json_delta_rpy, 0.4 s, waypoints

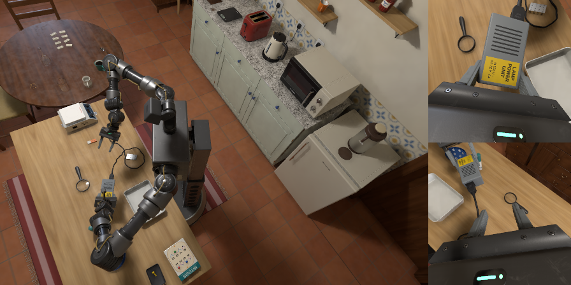R 437 -86 270, 39 67 -64, 92 -25 31, 54. L 425 179 166, 16 -62 -77, -97 4 -24, 72. Base. Camera 57 659 1748, -17 -45 -87, -98 10 15

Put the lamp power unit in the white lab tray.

{"right": {"position": {"x": -7.1, "y": -78.6, "z": 31.9}, "rotation": {"roll": 0.0, "pitch": 0.2, "yaw": 0.0}}, "left": {"position": {"x": -101.4, "y": 29.0, "z": -20.0}, "rotation": {"roll": -1.3, "pitch": 5.4, "yaw": 11.9}, "grip": 0.56}}
